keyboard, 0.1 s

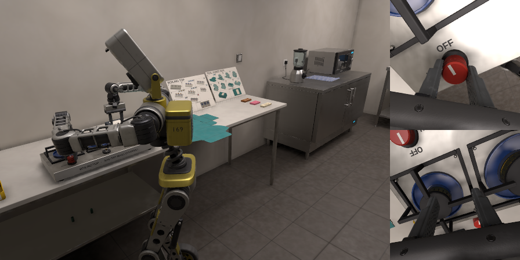R -472 540 1472, 0 100 0, -84 0 -54, 50. L -634 611 1187, 0 100 0, 100 0 -2, 35. Base. Camera 702, -1 37 93, 100 3 0

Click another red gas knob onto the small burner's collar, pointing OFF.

L> f3 x10
